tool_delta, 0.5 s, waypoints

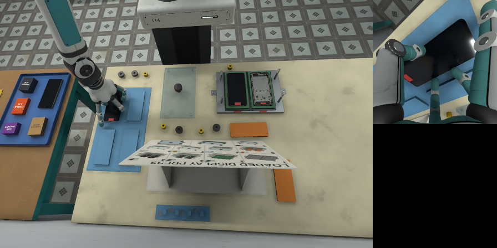R -379 713 414, 0 100 0, 100 0 -6, 63, tips 0 -38 146, 99 -32 140, 23 32 146, -23 33 146, -100 -32 140. Base. Camera 739, -9 92 39, 100 10 0

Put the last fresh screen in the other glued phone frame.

R495530459500500500485t500505499i494502503m497496499r503495499l500499500 B500500500
